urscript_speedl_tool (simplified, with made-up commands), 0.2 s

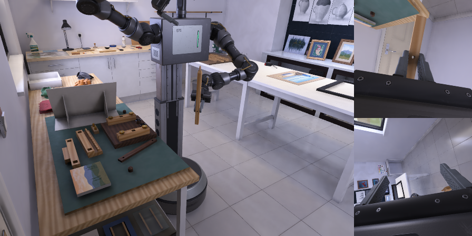R 29 12 1015, 84 50 -22, -55 78 -31, 110. L 121 504 1157, -24 50 -84, 96 0 -27, 20. Base. Camera 736, 1 43 90, 100 -1 0

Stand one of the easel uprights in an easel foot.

right: speedl(in_tool([0.000, 0.000, 0.000, 0.00, 0.00, 0.00]), a=5)
right: rq_move(0)
left: speedl(in_tool([0.000, 0.000, 0.000, 0.00, 0.00, 0.00]), a=5)
left: rq_move(255)
set_base([-0.011, 0.000, -0.02])
